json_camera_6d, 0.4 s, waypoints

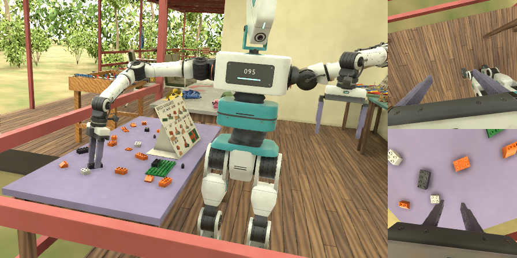R -430 146 1424, -16 97 19, 66 25 -71, 52. L 525 13 1205, -7 96 26, -96 -14 25, 128. Base. Camera 618, 7 -96 -26
{"right": {"position": [-0.430, 0.146, 1.424], "rotation": [0.738, -0.010, 0.674, 0.655, 0.247, -0.714], "gripper": 0.052}, "left": {"position": [0.525, 0.013, 1.205], "rotation": [-0.279, 0.234, -0.931, -0.958, -0.139, 0.252], "gripper": 0.128}, "base": [0.000, 0.000, 0.000]}

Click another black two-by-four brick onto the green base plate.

{"right": {"position": [-0.432, 0.146, 1.426], "rotation": [0.739, -0.010, 0.674, 0.655, 0.245, -0.715], "gripper": 0.052}, "left": {"position": [0.523, 0.013, 1.205], "rotation": [-0.279, 0.234, -0.931, -0.958, -0.138, 0.252], "gripper": 0.128}, "base": [0.000, 0.000, -0.154]}
